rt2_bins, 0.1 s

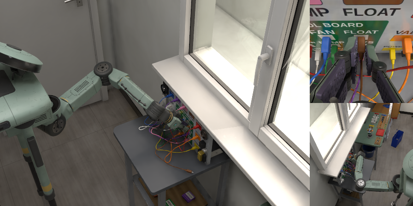R 802 -268 900, 65 -5 -76, -8 -100 -1, 11. Base. Camera -63 -1390 2361, 39 63 -68, 84 -54 -1

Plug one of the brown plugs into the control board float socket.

0 128 128 128 128 128 128 255 128 128 128
